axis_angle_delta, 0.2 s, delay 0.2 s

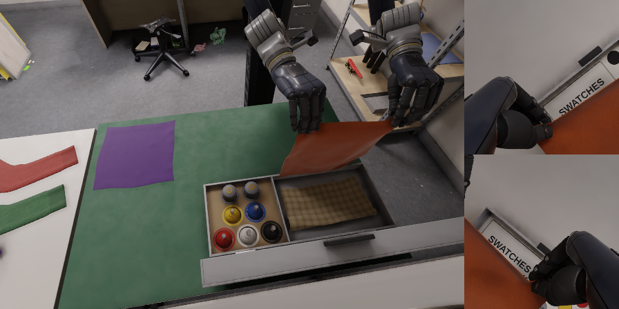R 621 -94 263, 57 16 -81, 78 22 59, 0, tips 13 40 125, 23 49 125, 3 48 126, -12 47 122, -28 49 109. L 633 92 263, 58 -14 -80, -78 17 -60, 0, tips 14 -40 126, 19 -53 126, 3 -49 126, -12 -47 122, -28 -49 109. Base. Camera 904 -305 638, -53 7 -84, 14 99 -1

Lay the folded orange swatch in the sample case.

right position: 2.0 -0.1 -2.7; rotation: -0.30 0.95 0.03 3.0; thumb: 0.4 2.6 -1.1; index: -0.4 -1.4 -0.7; middle: 0.2 -0.8 -0.4; ring: 0.0 0.1 0.0; little: 0.0 0.0 0.0
left position: 1.9 0.1 -2.6; rotation: 0.21 0.98 0.00 3.0; thumb: 0.4 -2.8 -1.2; index: 0.0 1.5 -0.6; middle: 0.2 0.9 -0.5; ring: 0.0 -0.1 0.0; little: 0.0 0.0 0.0
